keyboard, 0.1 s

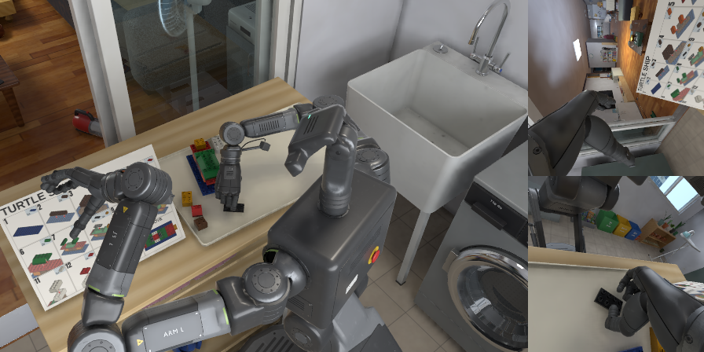R -47 1173 1023, -1 100 0, -4 0 -100, 15, tips 17 26 107, 17 68 107, 7 44 74, -10 41 66, -21 39 59. L -372 789 656, -71 63 -33, 52 15 -84, 96, tips 15 12 123, 21 -106 124, 4 -106 125, -13 -107 122, -28 -104 102. Base. Camera 1201, 3 72 70, 100 -4 0

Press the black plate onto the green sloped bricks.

R> f5
